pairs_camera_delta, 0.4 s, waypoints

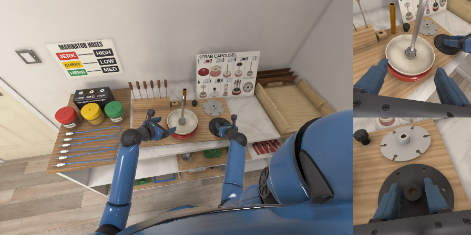R 271 45 940, -8 -28 96, 99 -8 6, 45. L -51 35 757, 52 -19 83, 78 51 -37, 85. Base. Camera 1709, 0 -59 -81

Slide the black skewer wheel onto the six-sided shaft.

R: position x=+0 y=+2 z=+5 rotation rx=+0.5 ry=-0.5 rz=-0.1 grip=-26 | L: position x=+0 y=+0 z=-1 | base forward=+0 left=+0 turn_left=+0.0
